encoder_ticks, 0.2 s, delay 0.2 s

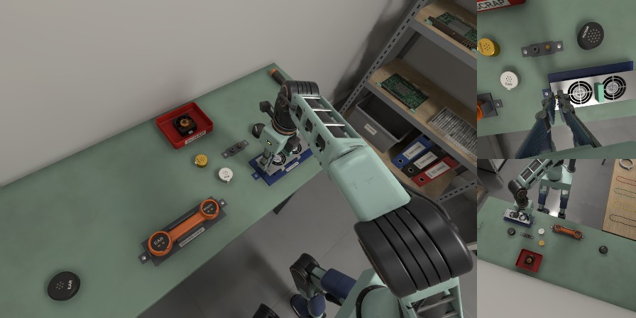R joints -34 39 -65 97 -142 -68 -40, 514 -90 55, 1 0 -100, -1 -100 0, 8. Torso joints 254. Base. Camera 366 335 722, 27 -47 -84, -71 -68 15
1660,2497,1314,3154,436,1270,1594,8,254,0,0,2048

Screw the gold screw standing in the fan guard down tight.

1619,2604,1202,3168,563,1222,2122,0,253,0,0,2048
